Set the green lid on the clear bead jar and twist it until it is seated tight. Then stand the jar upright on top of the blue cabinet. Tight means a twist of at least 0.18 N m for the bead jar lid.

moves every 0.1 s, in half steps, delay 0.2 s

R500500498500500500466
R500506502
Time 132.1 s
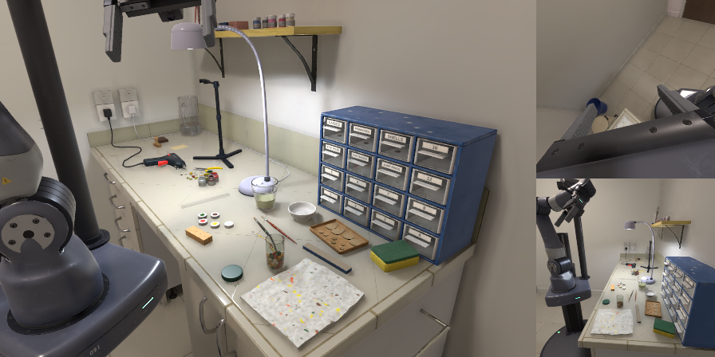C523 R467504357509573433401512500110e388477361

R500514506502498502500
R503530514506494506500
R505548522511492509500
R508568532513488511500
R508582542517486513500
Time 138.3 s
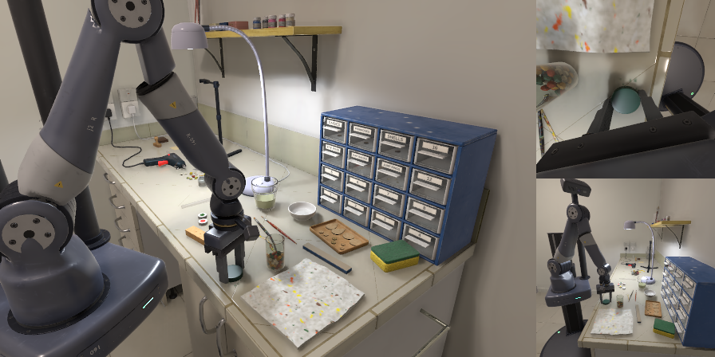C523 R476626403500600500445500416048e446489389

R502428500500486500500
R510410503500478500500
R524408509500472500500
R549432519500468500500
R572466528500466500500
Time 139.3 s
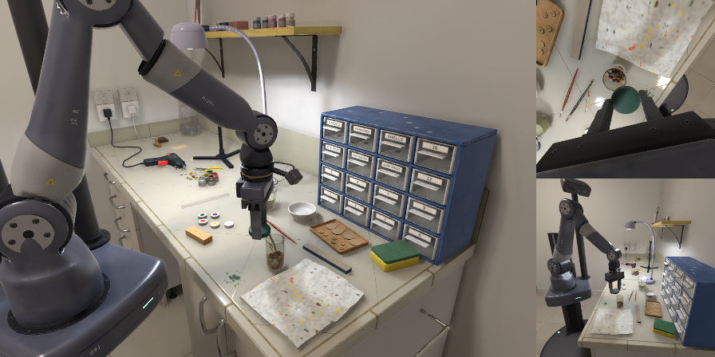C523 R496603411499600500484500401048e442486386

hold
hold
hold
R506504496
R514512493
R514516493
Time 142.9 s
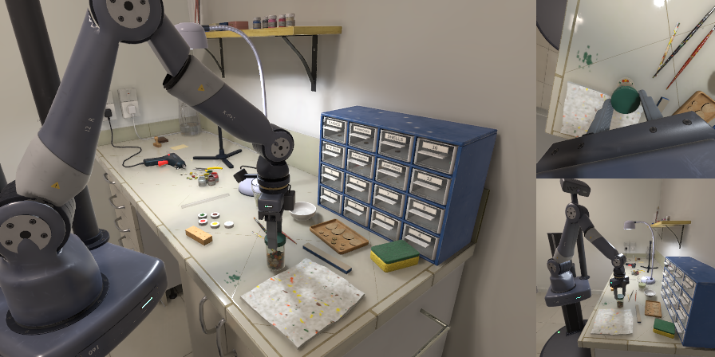C523 R502609411500600501542499591048e449490388

R498542498500612502500
R498544498498612502500
R498544498500608502500
R498544498500590502500
R498544498500566502500
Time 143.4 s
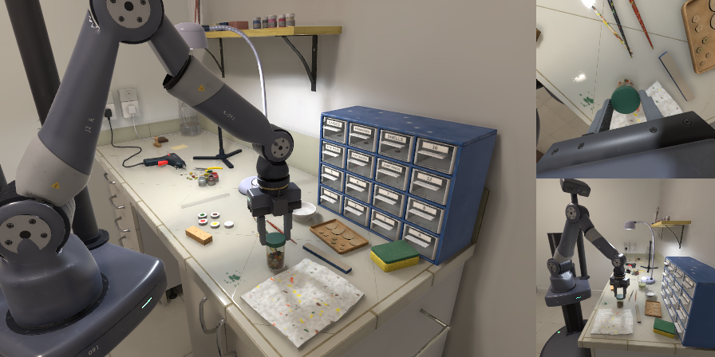C523 R502609411501600500599499510048e449490388

R496544498500544502500
R494544496500532502500
R494544496500524502500
R494544496500518502500
hold
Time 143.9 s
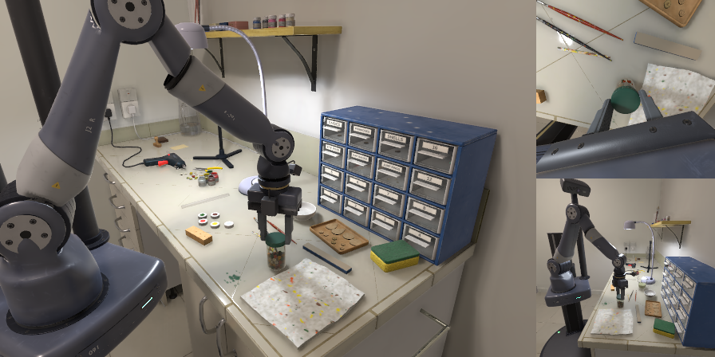C523 R502609412501600500593499463048e449490389

hold
R494530496
R494518496
R494508496
R494500496500502502510
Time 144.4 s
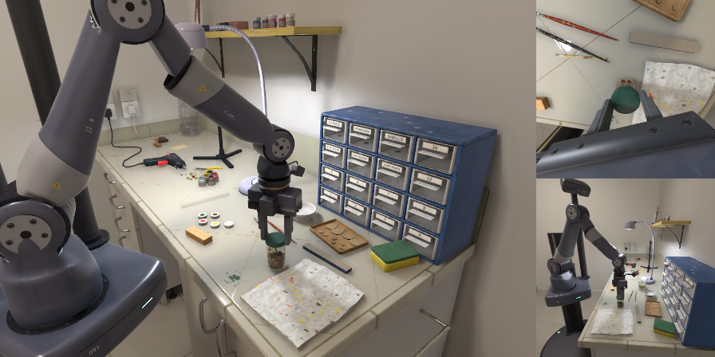C523 R502609412501600500591499458048e448490388

R496498498
hold
hold
R498500498502500500516
R498504498506500498500
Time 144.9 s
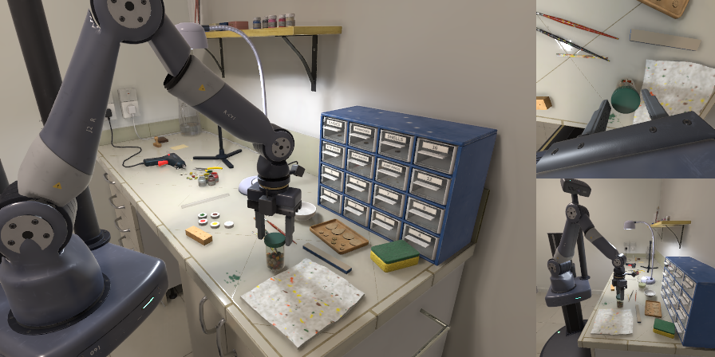C523 R501609411500600500590500457058e448490388

R500508500514498493500
R500512502521498489500
R500516504529500486500
R500516506531500486500
R500516506531498486500
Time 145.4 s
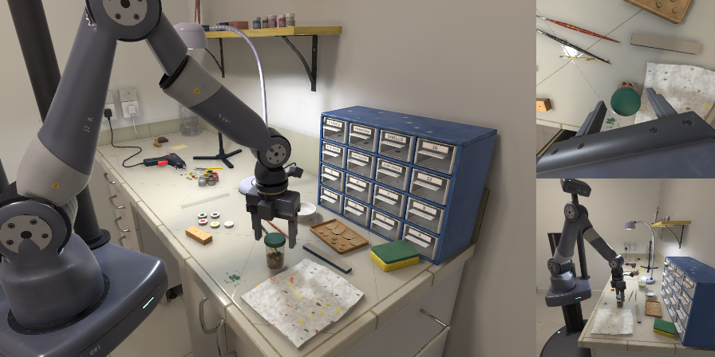C523 R502611412506599513591500458074e448489385

R500514504531498486500
R500514502531500486500
R500514502533500484500
R500514504533498484500
R502512504531498484500
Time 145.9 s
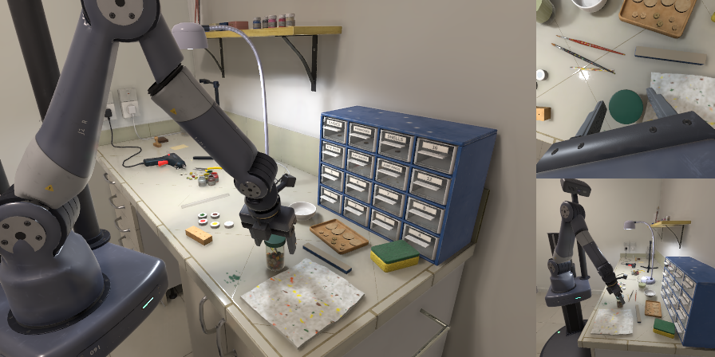C523 R502615413518590541591501458074e452490379

R502510504531500484500
R502510504531500484500
R502510502531500484500
R502508500525500487500
R500504500518500491500
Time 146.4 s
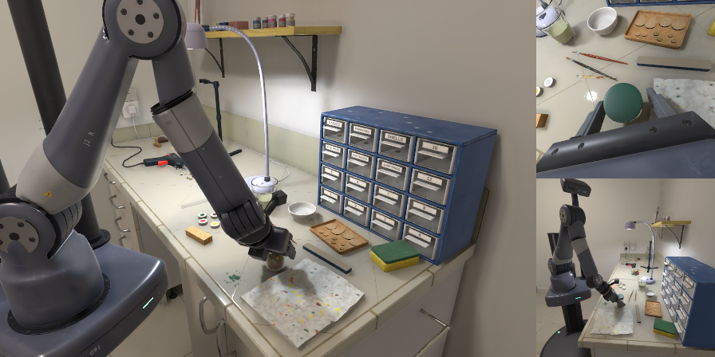C523 R502619414529571564591501459074e463498374

R498502500510500495500
hold
hold
R498498500500498500464
hold
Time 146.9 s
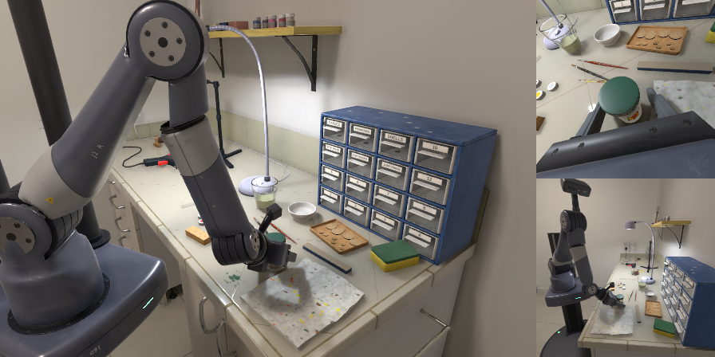C523 R503620414533562572591500458074e467501372

hold
hold
hold
hold
hold
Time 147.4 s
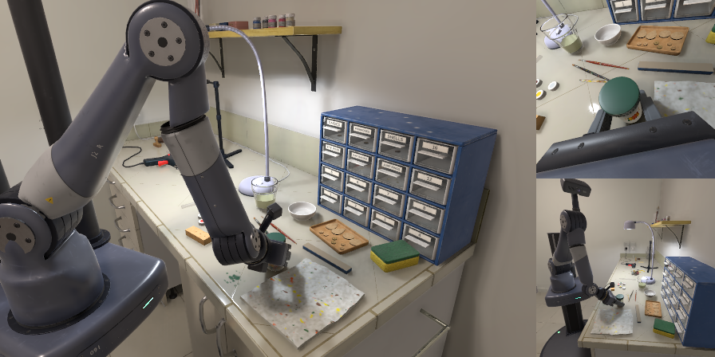C523 R503620414532562572591500459044e467501372

hold
R498490498
R498474498500502500500
R500450500
R500430500500502500500
R504412504500504500500
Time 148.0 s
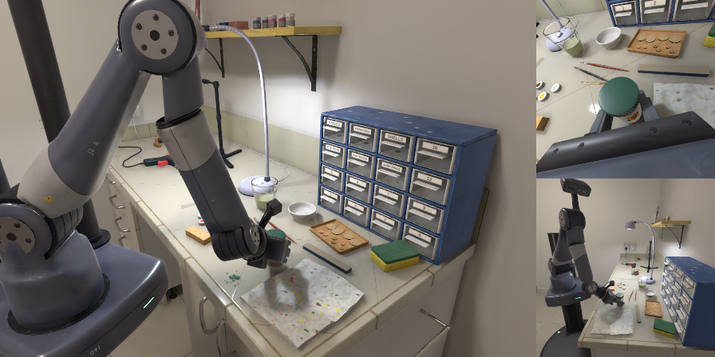C523 R503614415533562572591500458043e462497371

R507402510500504500500
R513398515500506500500
R517398523500506500500
R524402531500508500500
R530408536500510500500
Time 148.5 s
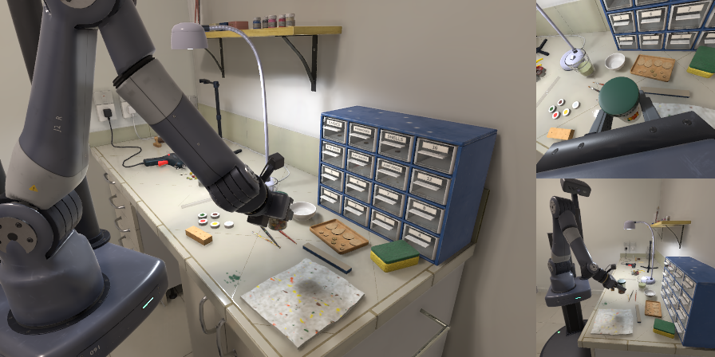C523 R506589418536562570589500454043e438482372

R536412544500510500500
R541416550500510500500
R543420554502510500500
R543424554502512500500
R543424554500512500500
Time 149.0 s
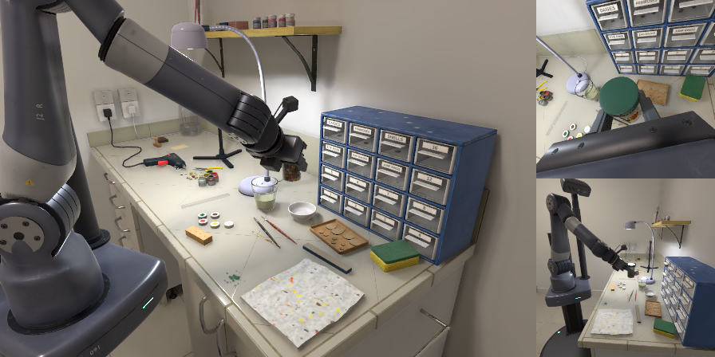C523 R516565431542562566584500446043e427478375

R543422554500512498500
R545424556502510500500
R549428558502510500500
R555438557502512500500
R559444559502512498500
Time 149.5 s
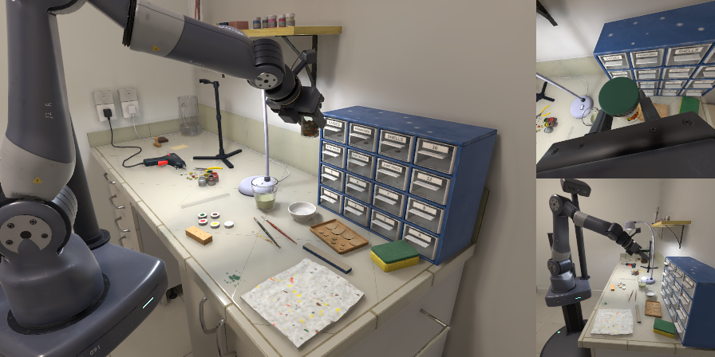C523 R529545447548562561579500438043e428479379

R567454563502510498500
R571464562502510500500
R575478560502510500500
R577486560502508498500
R573496552500506498500
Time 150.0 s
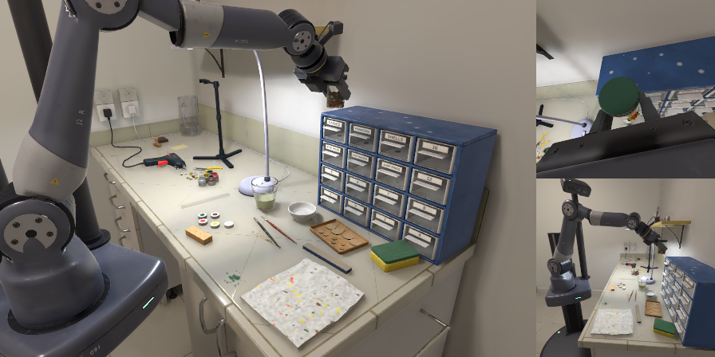C523 R548534464554562557572500431043e443488391

R558498541500506498500
R540498528
R523498517502502500500
R510498505502502500500
hold
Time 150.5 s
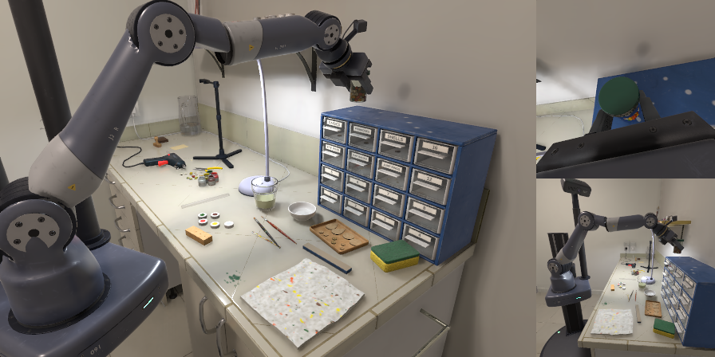C523 R563534475557562554569500428043e457500400

hold
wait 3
R502502502
R508510506
R513524509
R513534509
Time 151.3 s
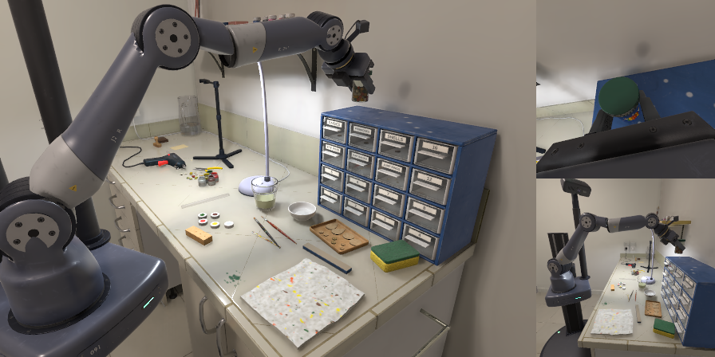C523 R564535475557562554569500427043e458501401

R506534506
R500526500
R498518498
R498512498
R498510498
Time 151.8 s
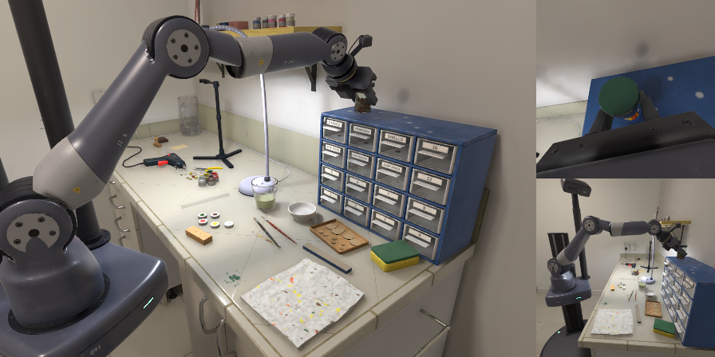C523 R566544477557562554569500427043e460504402

R498506498
R496508498
R498508498
hold
hold
